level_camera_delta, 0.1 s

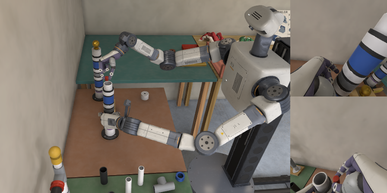R -153 676 1033, 5 74 -67, -100 0 -8, 3, tips 14 34 124, 15 60 125, 7 45 63, -10 43 56, -22 42 51. L -140 855 968, -9 47 88, 99 0 11, 43, tips 15 -7 125, 15 -86 125, 6 -43 74, -10 -40 66, -21 -39 60. Camera 1015, 3 61 80, 100 -5 0

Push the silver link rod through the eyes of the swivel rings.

R500500500500500500497t502519494i504479491m500500500r500500500l500500500 L500500505500500500501t500500500m500500500r500500499l500500500
